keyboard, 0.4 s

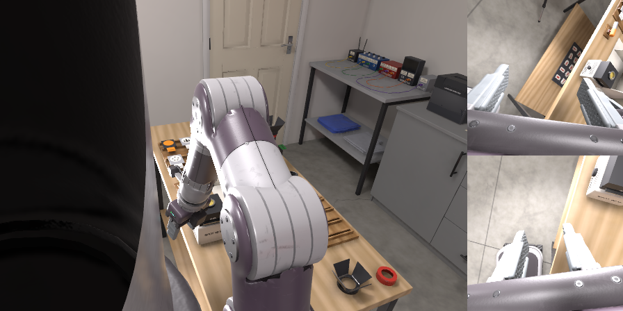R -111 598 604, -26 94 24, 68 0 73, 48. L -310 495 445, -7 82 57, 62 -41 67, 94. Base. Camera 810, 2 53 85, 100 -4 0

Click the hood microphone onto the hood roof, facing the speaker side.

B 34 52 -2.1
